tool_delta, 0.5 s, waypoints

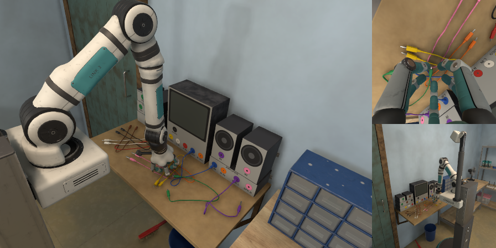R -40 774 812, 15 94 30, 81 -29 51, 36, tips 0 -27 146, 24 -8 147, 15 21 147, -15 21 146, -25 -8 147. Base. Camera 853, 4 55 83, 100 -7 0

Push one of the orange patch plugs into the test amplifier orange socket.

R588524530522559517499t500500500i500500500m500500500r500500500l500500500 B500500500
